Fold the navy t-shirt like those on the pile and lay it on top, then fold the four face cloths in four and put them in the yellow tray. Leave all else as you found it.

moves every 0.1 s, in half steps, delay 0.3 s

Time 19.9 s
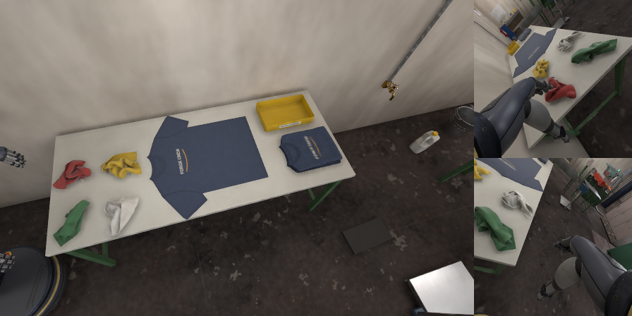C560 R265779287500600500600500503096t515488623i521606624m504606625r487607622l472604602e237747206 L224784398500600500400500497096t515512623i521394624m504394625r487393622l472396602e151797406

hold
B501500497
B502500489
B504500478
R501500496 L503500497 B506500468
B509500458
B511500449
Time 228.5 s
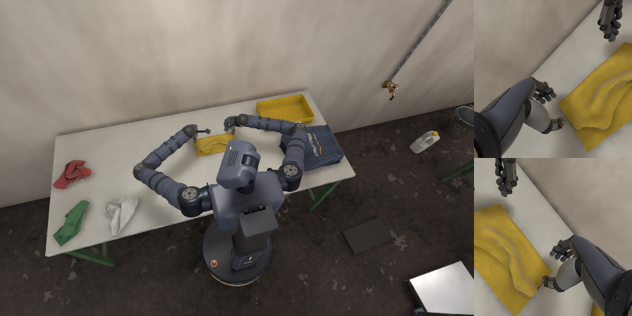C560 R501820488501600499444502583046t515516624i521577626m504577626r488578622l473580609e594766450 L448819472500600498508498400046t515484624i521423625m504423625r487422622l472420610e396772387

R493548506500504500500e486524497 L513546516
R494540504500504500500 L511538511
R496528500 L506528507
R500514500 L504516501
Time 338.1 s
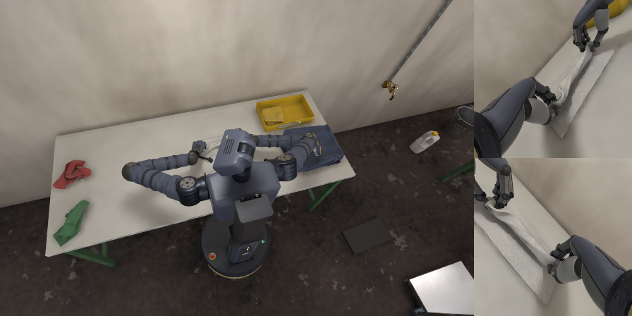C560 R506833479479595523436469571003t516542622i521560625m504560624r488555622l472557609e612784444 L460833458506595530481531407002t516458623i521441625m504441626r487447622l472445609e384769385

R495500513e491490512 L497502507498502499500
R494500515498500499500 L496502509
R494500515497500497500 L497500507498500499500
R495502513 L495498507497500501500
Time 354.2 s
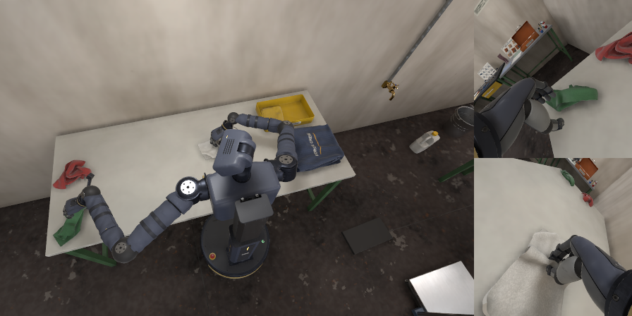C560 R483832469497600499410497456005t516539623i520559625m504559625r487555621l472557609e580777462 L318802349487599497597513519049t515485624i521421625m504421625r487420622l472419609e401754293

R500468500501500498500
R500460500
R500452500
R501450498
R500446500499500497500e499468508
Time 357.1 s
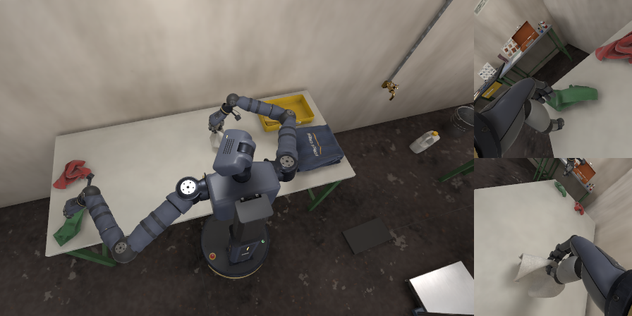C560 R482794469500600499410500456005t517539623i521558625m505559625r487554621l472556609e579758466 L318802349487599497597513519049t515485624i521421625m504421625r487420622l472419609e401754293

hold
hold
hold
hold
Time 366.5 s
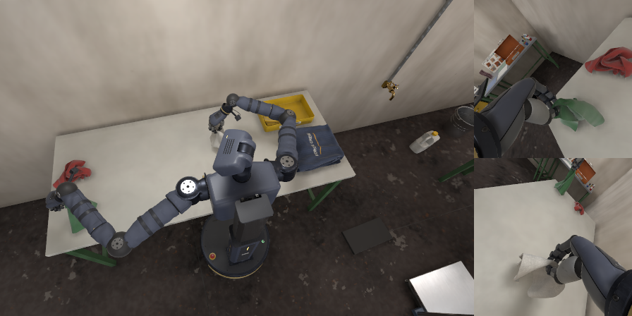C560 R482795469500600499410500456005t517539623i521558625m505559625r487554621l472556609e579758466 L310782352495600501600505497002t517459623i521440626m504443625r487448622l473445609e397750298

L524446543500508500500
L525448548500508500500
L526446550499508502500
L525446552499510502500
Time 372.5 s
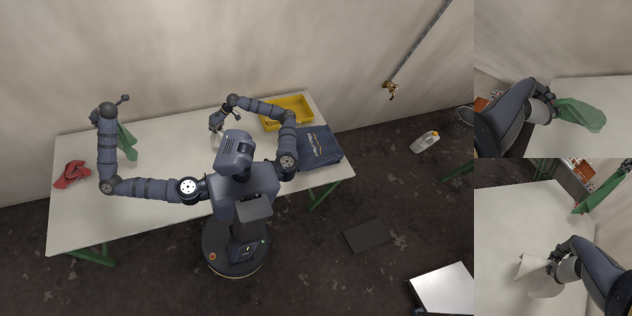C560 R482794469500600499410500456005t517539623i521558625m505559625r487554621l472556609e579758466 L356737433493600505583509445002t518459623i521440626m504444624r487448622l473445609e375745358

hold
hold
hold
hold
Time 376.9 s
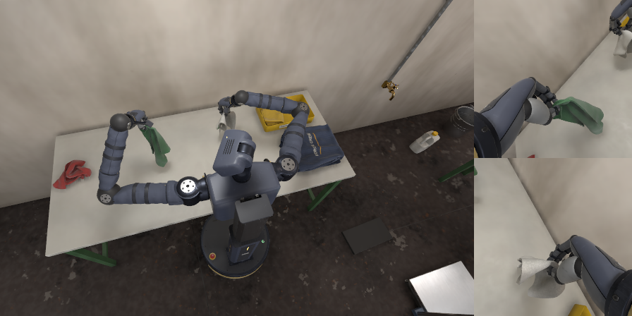C560 R493776486500600499426500567004t513539623i521557625m505559625r487553621l472556609e591739463 L400738430500600509495509401000t518458622i521441626m504445624r487448622l473445609e375747348

R515486529502530501500 L535504486500522500500
R515486529502530501500 L535504488500522500500
R516488530500530500500 L532506489500522500500
R518490531501530498500 L530508490500520500500
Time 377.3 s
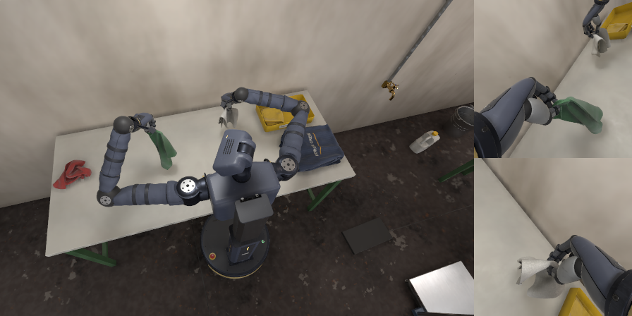C560 R496773493500600499443500582004t513539623i521557625m505559625r487553621l472556609e590737463 L408739426502600509478509403000t519458622i521441626m504445624r487448622l473445609e375747346

R516492530501528498500 L527508491498518499500
R515492527500524500500 L524508492499516497500
R513496522500518500500 L519506494501512498500
R510498514500514500500 L512504496500508500500
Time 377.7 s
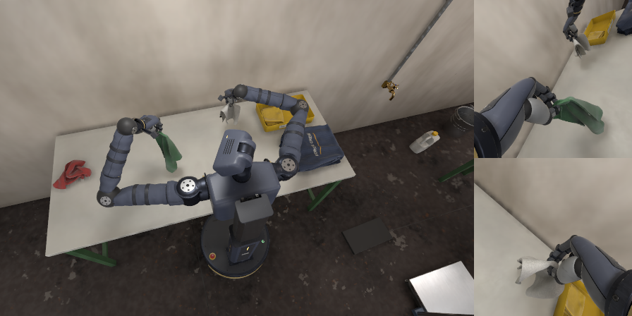C560 R500770500500600500463500593003t513539623i521556625m505559625r487553621l472556609e588735463 L415741424503600508462509408000t519458622i521441626m504445624r487448622l473445609e375747346

R504498506
L503500499
hold
hold
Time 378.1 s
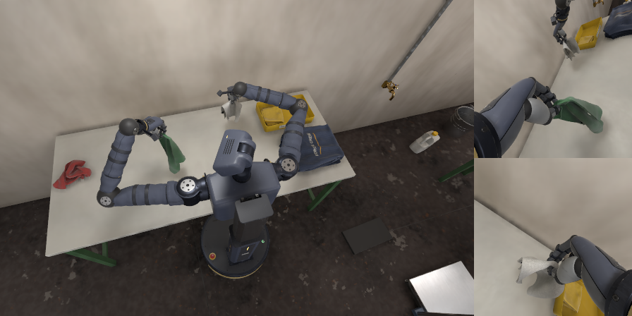C560 R502769504500600500476500597003t513539623i521556625m505558625r487553621l472556609e587734463 L419742423504600508455509411000t519457622i521441626m504445624r487448622l473445609e375748346

hold
hold
hold
hold
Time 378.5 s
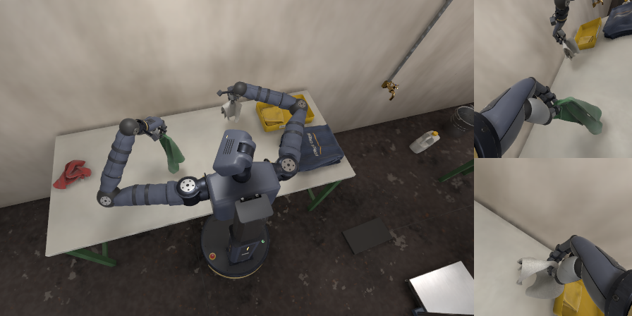C560 R502769504500600500476500597003t513539623i521556625m505558625r487553621l472556609e587734463 L419742422504600508455509411000t519457622i521441626m504445624r487448622l473445609e375748346

hold
hold
hold
hold
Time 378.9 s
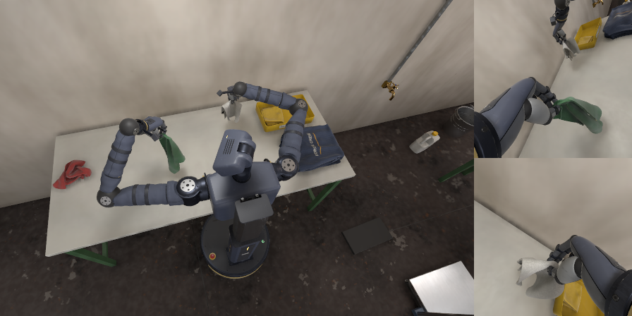C560 R502769504500600500476500597003t513539623i521556625m505558625r487553621l472556609e587734463 L419742423504600508455509411000t519457622i521441626m504445624r487448622l473445609e375748346

hold
hold
hold
hold
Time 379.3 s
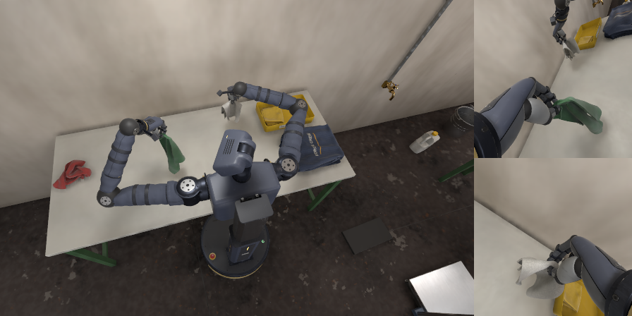C560 R502769504500600500476500597003t513539623i521556625m505558625r487553621l472556609e587734463 L419742423504600508455509411000t519457622i521441626m504445624r487448622l473445609e375748346

hold
hold
hold
hold
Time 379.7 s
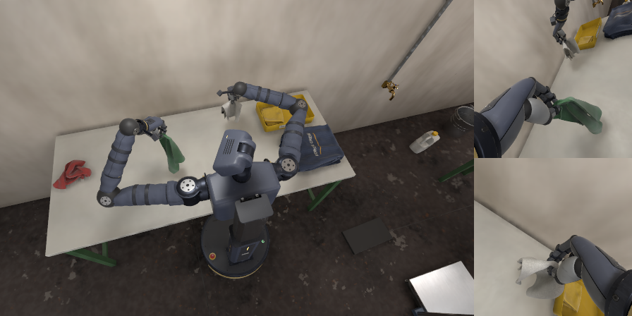C560 R502769504500600500476500597003t513539623i521556625m505558625r487553621l472556609e587734463 L419742423504600508455509411000t519457622i521441626m504445624r487448622l473445609e375748346

hold
hold
hold
hold
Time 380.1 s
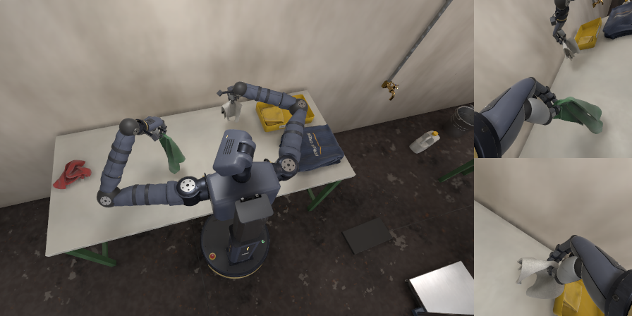C560 R502769504500600500476500597003t513539623i521556625m505558625r487553621l472556609e587734463 L419742423504600508455509411000t519457622i521441626m504445624r487448622l473445609e375748346

hold
hold
hold
hold
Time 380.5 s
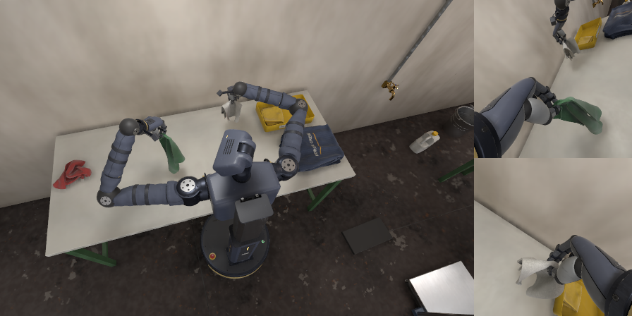C560 R502769504500600500476500597003t513539623i521556625m505558625r487553621l472556609e587734463 L419742423504600508455509411000t519457622i521441626m504445624r487448622l473445609e375748346

hold
hold
hold
hold
hold
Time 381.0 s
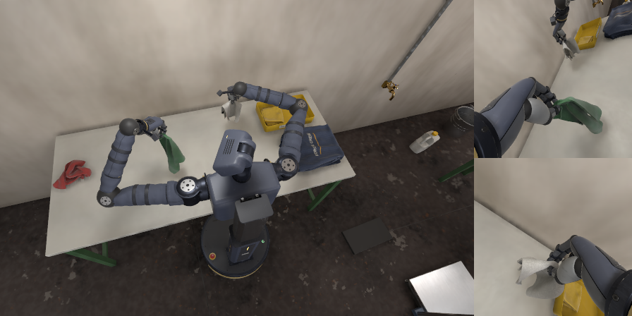C560 R502769504500600500476500597003t513539623i521556625m505558625r487553621l472556609e587734463 L419742423504600508455509411000t519457622i521441626m504445624r487448622l473445609e375748346

L500512500
L500526500499502502500
L501540503
L504550506497502501500
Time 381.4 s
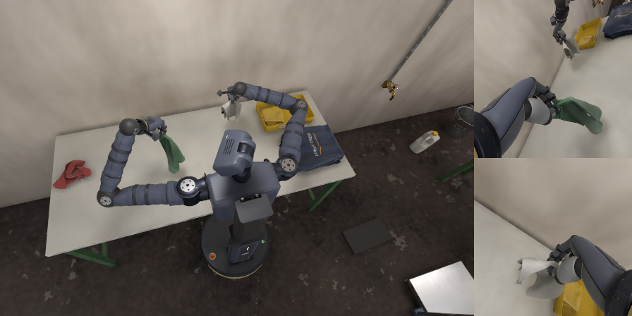C560 R502769504500600500476500597003t513539623i521556625m505558625r487553621l472556609e587734463 L419742423504600508455509411000t519457622i521441626m504445624r487448622l473445609e375748346

L508554512497502501500
L512556519497502501500
L518554531497502501500
L524550539497504501500
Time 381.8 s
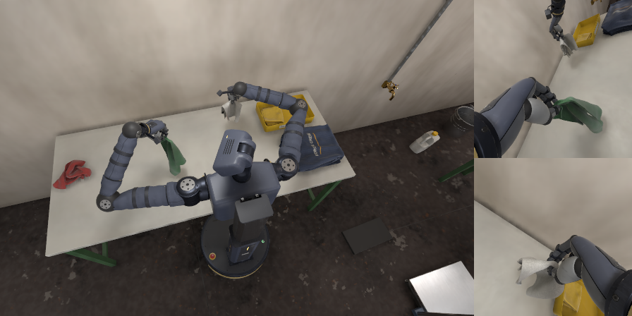C560 R502769504500600500476500597003t513539623i521556625m505558625r487553621l472556609e587734463 L419750423503600506454507412000t519457622i521441626m504445624r487448622l473445609e376748341

L527548542497502503500e493512547
L527546542
L527544542499500502500
L527546542
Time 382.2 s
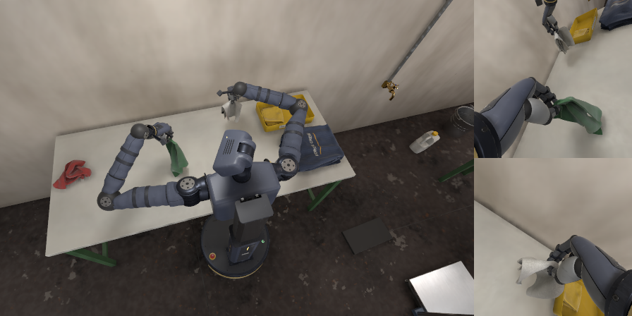C560 R502769504500600500476500597003t513539623i521556625m505558625r487553621l472556609e587734463 L423762429502600504452505412000t519457622i521441626m504446624r487448622l473445609e375750344

L524546543498500499500
L524544543497500501500
L526544544
L526544544
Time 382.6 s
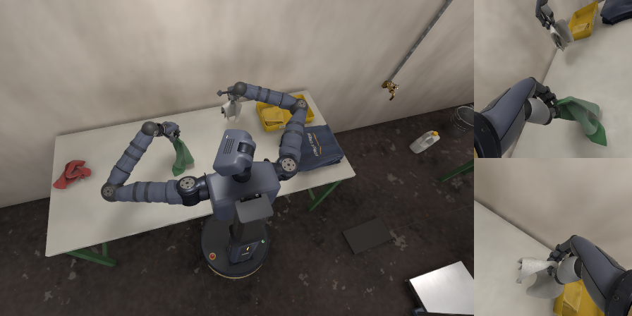C560 R502770504500600500476500597003t513539623i521556625m505558625r487553621l472556609e587733463 L429772439501600502452503412000t519457622i521441626m504446624r487448622l473445609e375754355

L526544544499500502500
L524544543e512518547
L525544542e513518544
L527544542497500501500e515518546
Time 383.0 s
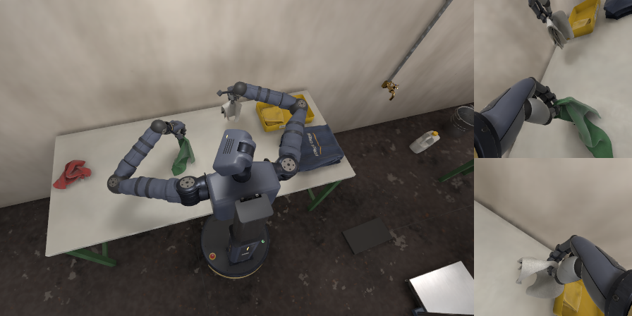C560 R502770504500600500476500597003t513539623i521556625m505558625r487553621l472556609e587733463 L434783449501600501452501412000t519458622i521441626m504446624r487448622l473445609e377760367

R500498500 L527544542e518520548
L527544542497500501500e521524546
L525546542497500503500
L525546542
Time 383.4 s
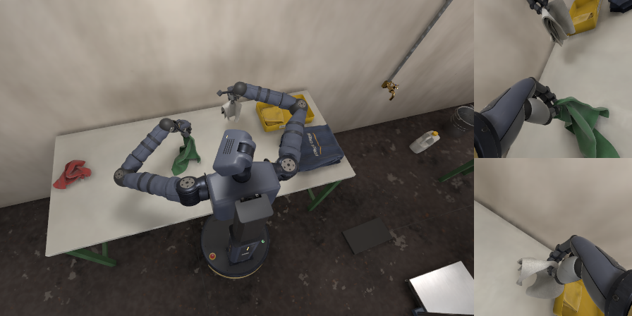C560 R502770504500600500476500597003t513539623i521556625m505558625r487553621l472556609e587734463 L440793458500600499452499412000t519458622i521441626m504446624r487448622l473445609e380764377

L527544542499500502500
L527544542497500501500
L527544542497500501500
L526544544497500501500
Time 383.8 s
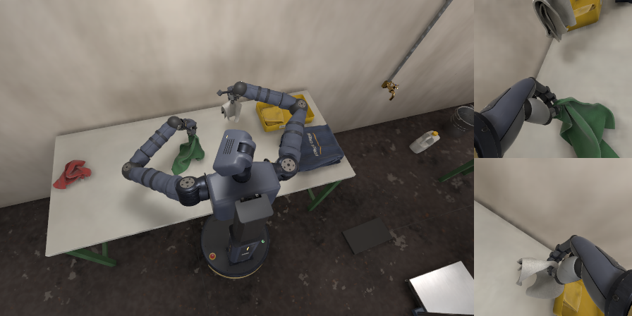C560 R502769504500600500476500597003t513539623i521556625m505558625r487553621l472556609e587734463 L445803468498600497452496413000t519458622i521441626m504446624r487448622l473445609e385769388

L526544544497500503500
L526542544497500503500
L527540547497500503500
L527540547497500503500
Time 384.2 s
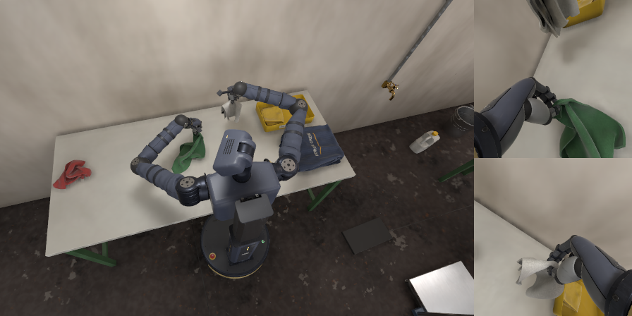C560 R502769504500600500476500597003t513539623i521556625m505558625r487553621l472556609e587734463 L451812477497600494452493413000t519458622i521441626m504446624r487448622l473445609e391774397

L524536543497500503500
L520532538497500503500
L516524530
L512516519499500502500
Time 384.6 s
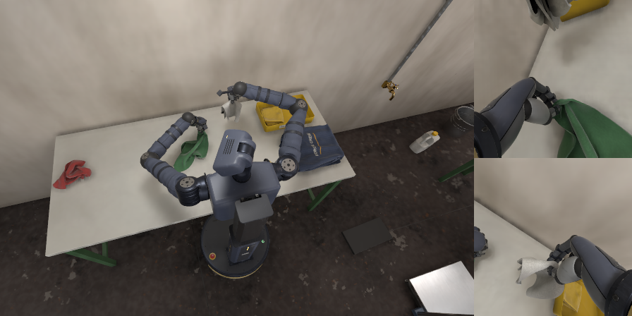C560 R502769504500600500476500597003t513539623i521556625m505558625r487553621l472556609e587734463 L457822487495599490452489413000t519458622i521441626m504446624r487448622l473445609e400778407

L507508509
L501502503
hold
L500500500
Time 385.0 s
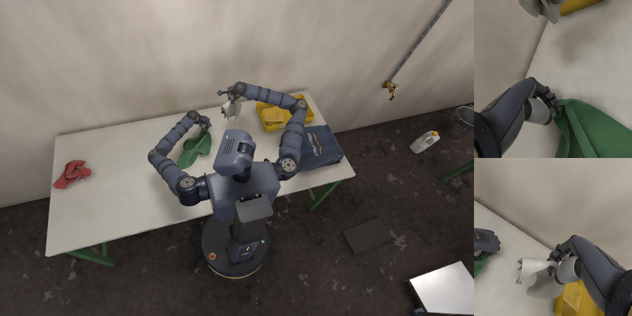C560 R502769504500600500476500597003t513539623i521556625m505558625r487553621l472556609e587734463 L460828494493599488452486413000t519458622i521441626m504446624r487448622l473445609e407779413

hold
hold
hold
L505508508
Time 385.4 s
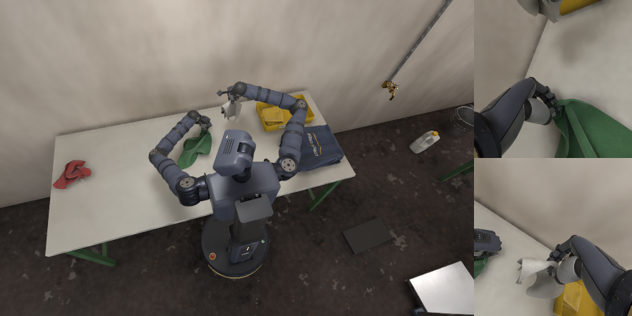C560 R502769504500600500476500597003t513539623i521556625m505558625r487553621l472556609e587734463 L461828494493599488452486413000t519458622i521441626m504446624r487448622l473445609e408779413

L510518519
L513522522
L510520519498498499500
L507512511
hold
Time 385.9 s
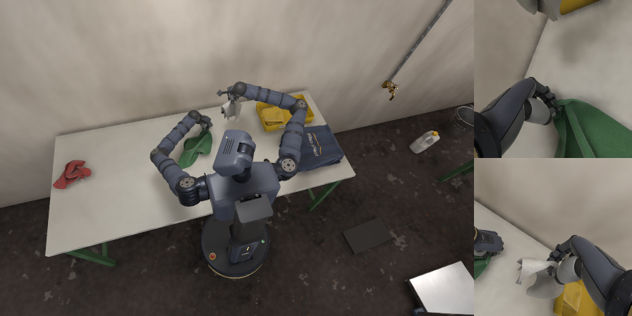C560 R502769504500600500476500597003t513539623i521556625m505558625r487553621l472556609e587734463 L462830496493599488452486413000t519458622i521441626m504446624r487448622l473445609e410780414

L500500500502500501500
hold
hold
hold
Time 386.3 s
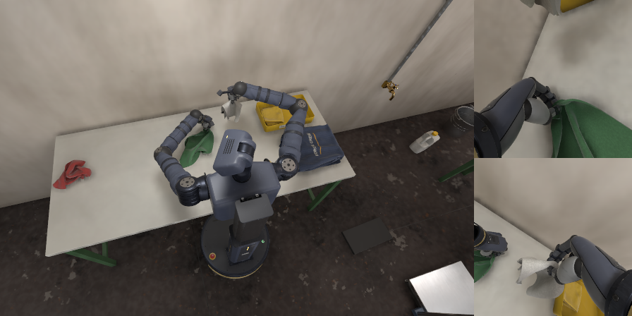C560 R502769504500600500476500597003t513539623i521556625m505558625r487553621l472556609e587734463 L463833499494599487452486413000t519458622i521441626m504446624r487448622l473445609e413781416

hold
hold
hold
L500498500503500499500t498492497i500509497m501500500r500499500l499499500
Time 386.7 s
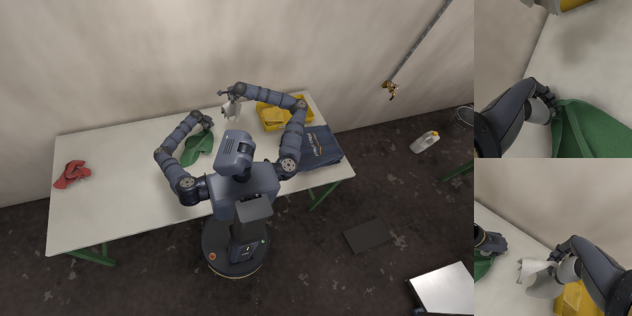C560 R502769504500600500476500597003t513539623i521556625m505558625r487553621l472556609e587734463 L463833499493599488453486413000t519458622i521441626m504446624r487448622l473445609e413781416

Lt497504500i500500499m500493501r500491500l500493500
L500500500503500499500t496509502i500498500r500492500l500494500
L502500501503502497500t497519502i500489500m499486501r500483500l501488500
L502498501t498512502i500494500m500495501r500494500l500493500
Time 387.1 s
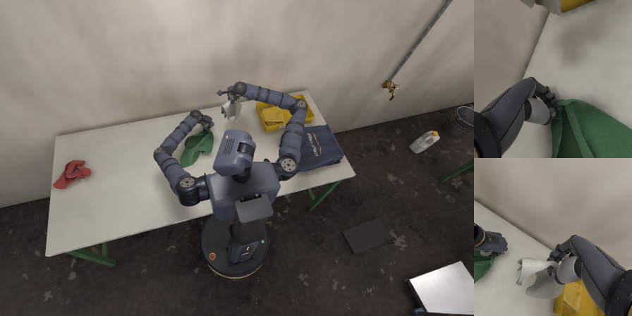C560 R502769504500600500476500597003t513539623i521556625m505558625r487553621l472556609e587734463 L463833499494599489453487413000t519458622i521441626m504446624r487448622l473445609e413781416

L500498500503500499500t499513501i500490500m500490501r500490500l500488500
L500498500503500499500t500515500i500486500m500486500r500486500l500485500
Lt500514500i500486500m500485500r500485500l500484500
hold
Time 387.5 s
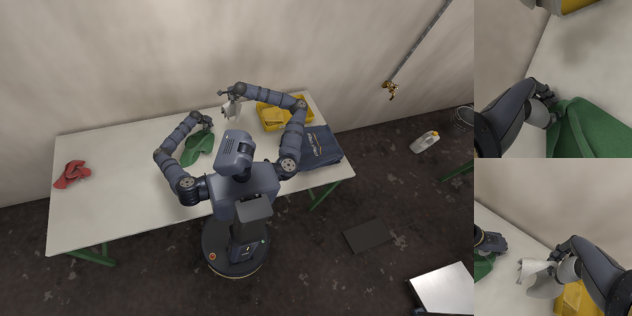C560 R502769504500600500476500597003t513539623i521556625m505558625r487553621l472556609e587734463 L463833500495599490452489413024t515473624i521433625m504434625r487433622l473434609e412782415

hold
hold
Ll500499500
hold
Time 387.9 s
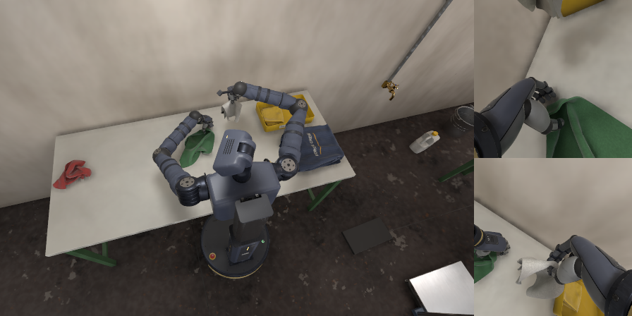C560 R502769504500600500476500597003t513539623i521556625m505558625r487553621l472556609e587734463 L463832500496600492452491413053t515487625i521419625m504419625r487419622l473417610e412782415

hold
L500496500i500499500m500499500r500499500
L500486500501496496500
L498472499502494494500t500502500i500498500m500498500r500498500l500498500
